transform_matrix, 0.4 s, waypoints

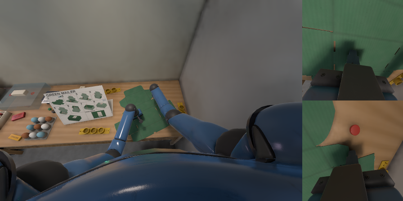R 616 -179 26, 10 -30 -95, 29 -90 32, 0. L 454 38 15, 7 -20 -98, 30 -93 21, 0. Base. Camera 96 -12 868, 52 -8 -85, -15 -99 0
right matrix: 0.952 0.288 0.102 0.616 0.305 -0.904 -0.300 -0.179 0.006 0.317 -0.948 0.026; gripper: 0.000
left matrix: 0.953 0.295 0.065 0.454 0.302 -0.933 -0.197 0.038 0.003 0.207 -0.978 0.015; gripper: 0.000
base: 0.000 0.000 0.000

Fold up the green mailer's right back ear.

right matrix: 0.953 0.298 0.062 0.609 0.304 -0.932 -0.195 -0.156 0.000 0.205 -0.979 0.066
left matrix: 0.954 0.291 0.065 0.454 0.298 -0.933 -0.201 0.038 0.002 0.211 -0.977 0.004
base: 0.000 0.001 0.000
